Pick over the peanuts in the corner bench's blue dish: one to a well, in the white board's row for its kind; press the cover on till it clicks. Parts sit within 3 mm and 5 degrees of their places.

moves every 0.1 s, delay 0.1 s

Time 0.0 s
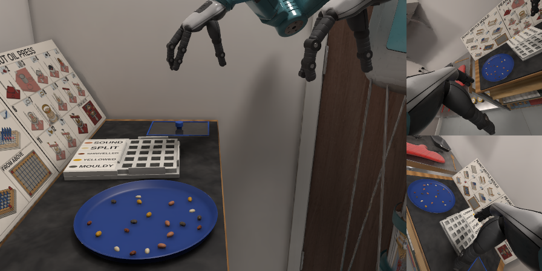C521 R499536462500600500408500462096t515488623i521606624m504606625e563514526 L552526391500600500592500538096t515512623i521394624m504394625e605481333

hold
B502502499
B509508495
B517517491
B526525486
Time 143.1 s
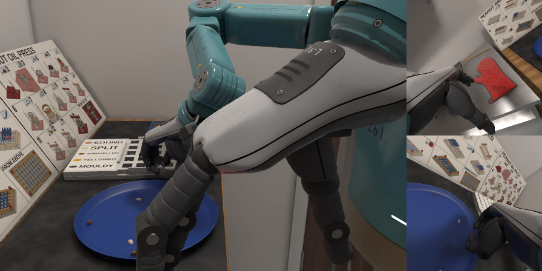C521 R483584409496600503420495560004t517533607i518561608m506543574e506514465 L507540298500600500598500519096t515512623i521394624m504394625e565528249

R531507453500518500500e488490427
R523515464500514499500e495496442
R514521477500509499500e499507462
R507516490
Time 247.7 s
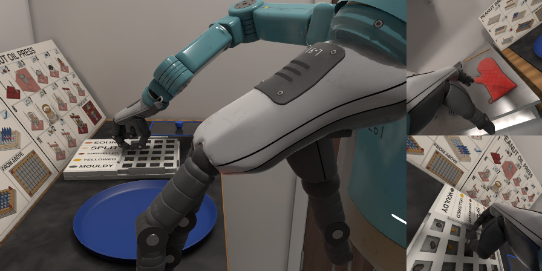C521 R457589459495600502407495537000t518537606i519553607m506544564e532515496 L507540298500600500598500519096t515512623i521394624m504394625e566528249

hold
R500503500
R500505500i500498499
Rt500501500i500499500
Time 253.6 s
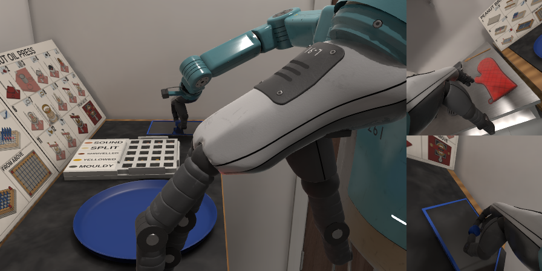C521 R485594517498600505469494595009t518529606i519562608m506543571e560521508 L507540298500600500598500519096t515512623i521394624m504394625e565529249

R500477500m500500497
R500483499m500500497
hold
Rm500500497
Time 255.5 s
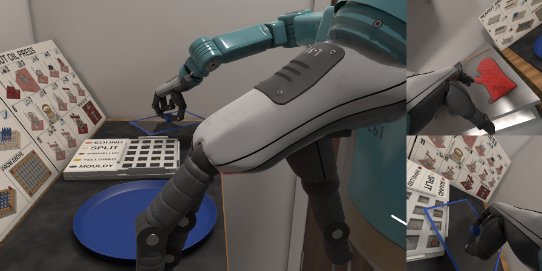C521 R478582492496600503415495552009t517530606i518563608m506544563e566521510 L507540298500600500598500519096t515512623i521394624m504394625e565529249

R490501459499466500500
R489502459499467500500
R489503458499467500500
R490504458499467501500
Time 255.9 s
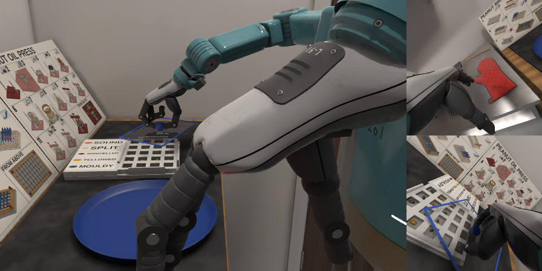C521 R473582475496600501400495505009t517530606i518563608m506544563e563520509 L507540298500600500598500519096t515512623i521394624m504394625e565529249

R490505461499469501500
R492508470500476500500
R495511481500484500500
R498508491500492500500
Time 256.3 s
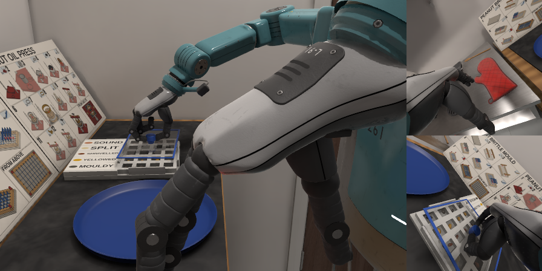C521 R469585460495600499406495466009t517530606i518563608m506544563e554519507 L507540298500600500598500519096t515512623i521394624m504394625e565529249

hold
hold
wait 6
R500501499
R501503498499501500500
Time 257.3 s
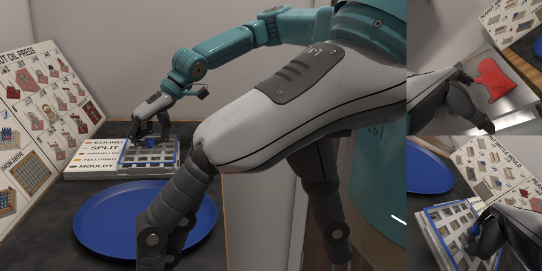C521 R469587458495600499408495462009t517530606i518563608m506544563e552519506 L507540298500600500598500519096t515512623i521394624m504394625e565529249

R501504499
R501504500
R500504500
R500505500
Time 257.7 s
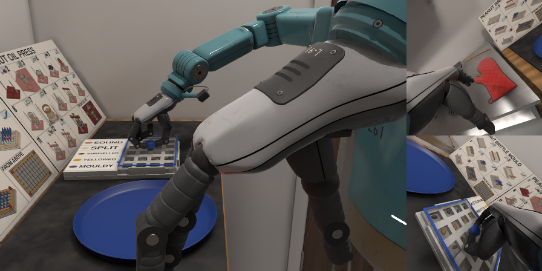C521 R469588458495600498407495463009t517530606i518563608m506544563e552519506 L507540298500600500598500519096t515512623i521394624m504394625e565529249

R500506500
R500507500
R500509500
R500511500
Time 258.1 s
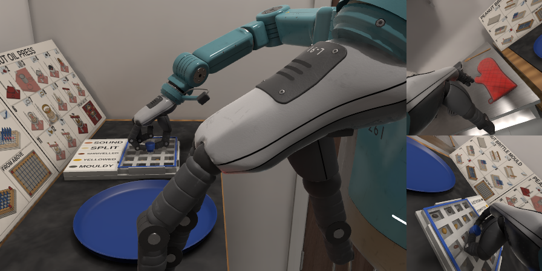C521 R469589458494600498407494463008t517530606i518562608m506544563e551519506 L507540298500600500598500519096t515512623i521394624m504394625e565528249

R501514500
R501516500
R500518500
R500518500
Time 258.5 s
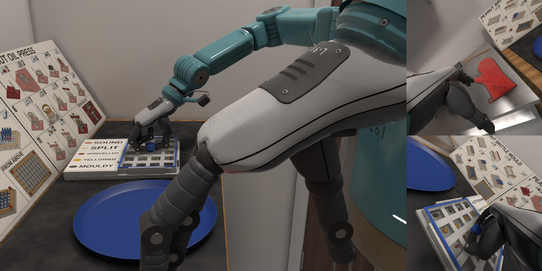C521 R469590458494600497407493463008t517531604i518563606m506544563e551520506 L508540298500600500598500519096t515512623i521394624m504394625e566529249

R500518500
R500515500
R500510500
R500505500
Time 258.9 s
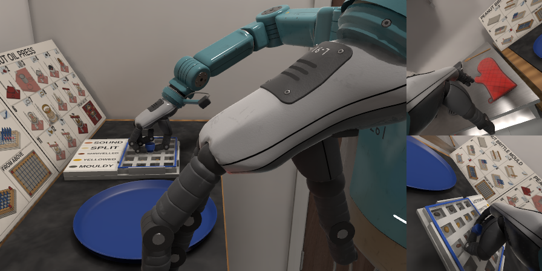C521 R469591458494600497408493463008t517531603i518563606m506545563e550520506 L508540298500600500598500519096t515512623i521394624m504394625e566529249

R499500500
R499496500
R499494500
R499494500
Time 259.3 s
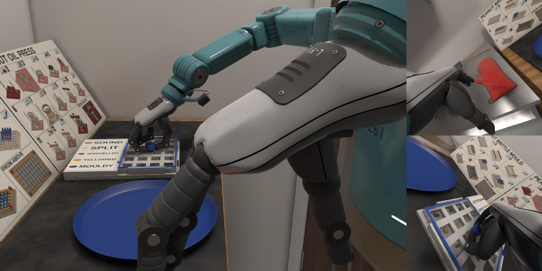C521 R469590458495600498407495462008t517531606i518563608m506545563e551520506 L507540298500600500598500519096t515512623i521394624m504394625e565529249

R499494500
hold
hold
hold
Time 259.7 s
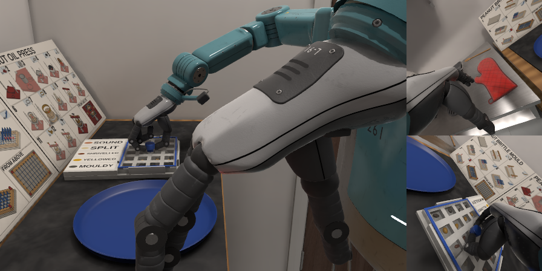C521 R469589458496600498407495462009t517530606i518563609m506545563e551519506 L507540298500600500598500519096t515512623i521394624m504394625e565529249

hold
R500498499
R500500499t501505497i502492496
Rt500502499i500497499
Rt500499500i500501500
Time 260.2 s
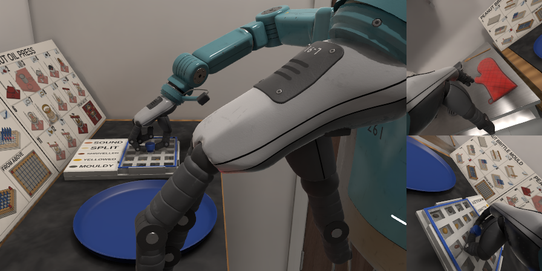C521 R469590458495600498407495462009t517530607i518563609m506545563e551519506 L507540298500600500598500519096t515512623i521394624m504394625e565528249

Rt500499500i500502500
Rt500498499i500502499
Rt500498499i500503499
Rt499495500i499506499m500500502
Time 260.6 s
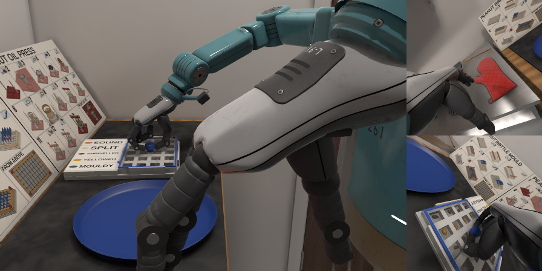C521 R469589458495600498408494462012t517528607i518565609m506545563e551519506 L507540298500600500598500519096t515512623i521394624m504394625e565528249

Rt499491500i499508499m500499506
Rt499494500
Rt500498499i500503499m500500506
R500500501m500500506
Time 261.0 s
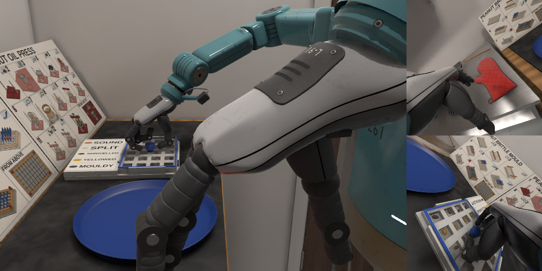C521 R469589458495600498407494462024t516520607i517573608m506544568e551519506 L507540298500600500598500519096t515512623i521394624m504394625e565529249

R500494500
R500487500
R500480500m500500501
R501477500
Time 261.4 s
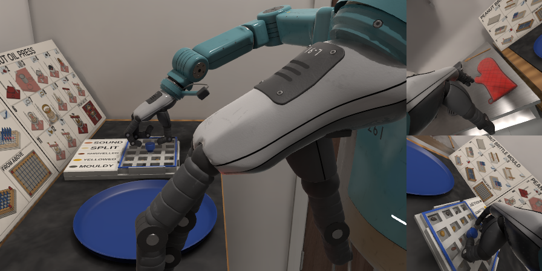C521 R469585458495600498407495463023t517521606i517573607m506544573e552519506 L507540298500600500598500519096t515512623i521394624m504394625e565529249

R504480500m500500501
R508483500
R516477500
R523468500
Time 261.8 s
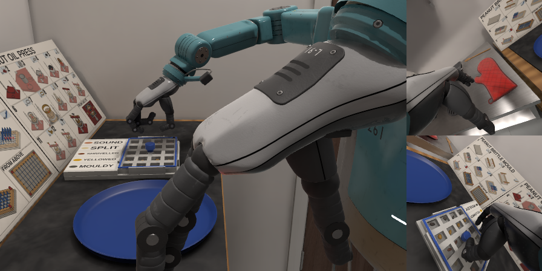C521 R472577458495600498407495463023t517521606i517573607m506544574e555519507 L507540298500600500598500519096t515512623i521394624m504394625e565529249

R526464500
R525466500
R519474500
R512483499
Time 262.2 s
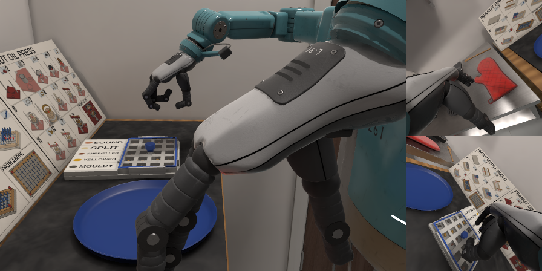C521 R482562458495600498407494463023t517521606i517573607m506544574e565519510 L507540298500600500598500519096t515512623i521394624m504394625e566529249

R505492499
R501498500
hold
hold
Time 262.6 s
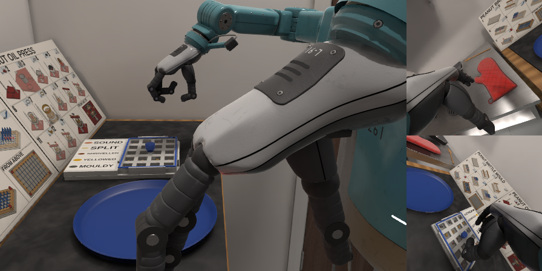C521 R484559458495600498407494462023t517521606i517573607m506544574e568519510 L507540298500600500598500519096t515512623i521394624m504394625e565529249

hold
hold
hold
hold
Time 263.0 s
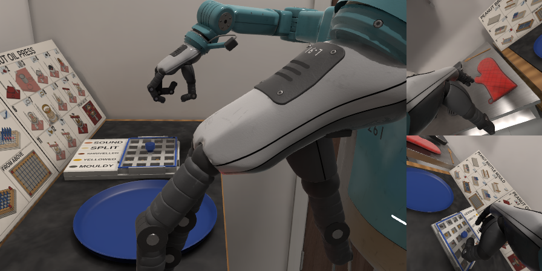C521 R484559458495600498407495463023t517521606i517573607m506544574e568519510 L507540298500600500598500519096t515512623i521394624m504394625e565529249

hold
hold
hold
hold
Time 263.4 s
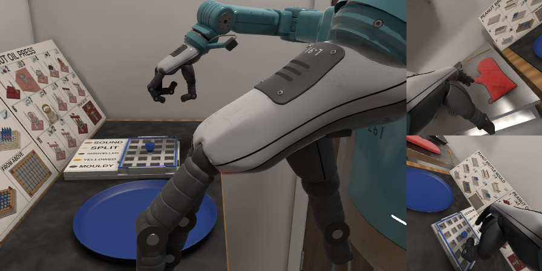C521 R484559458495600498407495463023t517521606i517573607m506544574e568519510 L507540298500600500598500519096t515512623i521394624m504394625e565529249

done
